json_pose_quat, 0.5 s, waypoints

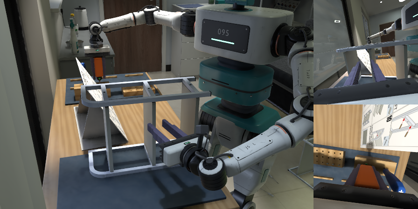R 256 -697 126, 0 0 -100, 88 -47 0, 42. L 512 50 231, -23 -97 0, -97 23 -1, 40. Base. Camera 1042 621 675, -61 -67 -43, -74 68 0
{"right": {"position": [0.256, -0.697, 0.126], "rotation": [0.000, -0.856, -0.516, 0.000], "gripper": 0.042}, "left": {"position": [0.512, 0.050, 0.231], "rotation": [0.552, 0.439, -0.556, 0.440], "gripper": 0.040}, "base": [0.000, 0.000, 0.000]}

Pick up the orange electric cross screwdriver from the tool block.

{"right": {"position": [0.253, -0.696, 0.186], "rotation": [0.004, -0.859, -0.513, 0.002], "gripper": 0.032}}
